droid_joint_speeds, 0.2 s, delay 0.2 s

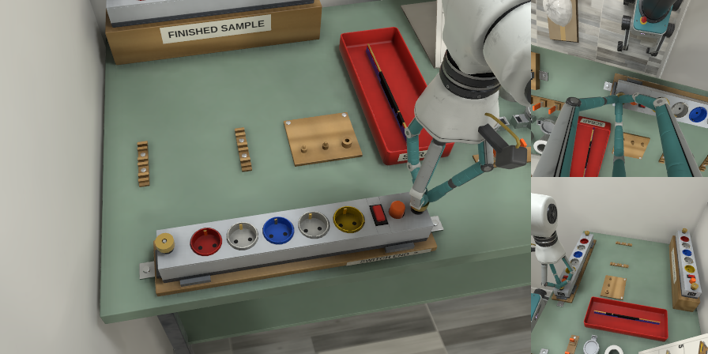R joints 118 53 -99 139 103 -87 16, 441 -153 84, 0 0 -100, 37 93 0, 0, tips 0 -9 198, 5 1 197, -4 1 197. Torso joints 244. Camera 125 138 645, 58 -14 -80, -27 -96 -2

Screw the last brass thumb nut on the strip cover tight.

[0.16, -0.01, -0.14, 0.01, 0.03, 0.10, 1.92, 1.00, 0.000, 0.010, -0.003, -0.013, -0.006, -0.005, 0.013, -0.006, -0.005, -0.007]
